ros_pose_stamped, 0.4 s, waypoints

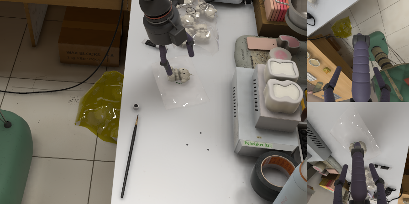R 751 -34 66, 32 6 -95, -93 -19 -33, 71. L 480 124 210, 0 0 -100, 0 -100 0, 102. Camera 669 -798 838, 3 63 -78, 100 3 7
right_pose: {position: {x: 0.7507, y: -0.0338, z: 0.0663}, orientation: {x: -0.763, y: 0.625, z: -0.108, w: 0.125}}
right_gripper: {position: 0.0709}
left_pose: {position: {x: 0.4796, y: 0.1236, z: 0.2095}, orientation: {x: -1.000, y: 0.000, z: 0.001, w: 0.000}}
left_gripper: {position: 0.1020}

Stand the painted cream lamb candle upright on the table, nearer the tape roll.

right_pose: {position: {x: 0.7569, y: -0.0302, z: 0.0578}, orientation: {x: -0.749, y: 0.639, z: -0.113, w: 0.131}}
left_pose: {position: {x: 0.4794, y: 0.1235, z: 0.2096}, orientation: {x: -1.000, y: 0.000, z: 0.000, w: 0.000}}
